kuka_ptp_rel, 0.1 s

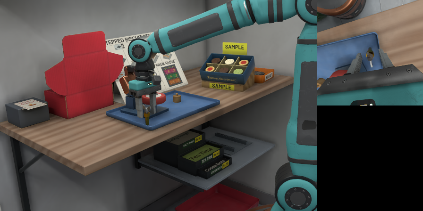R joints -49 -6 115 0 71 29, 403 387 52, 0 0 -100, -34 94 0, 50. Camera -773 844 474, 88 -38 -30, -41 -91 -4

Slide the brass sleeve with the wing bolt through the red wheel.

PTP_REL {A1 0.06, A2 0.04, A3 0.00, A4 0.00, A5 0.05, A6 -0.06}
GRIP(11.6)
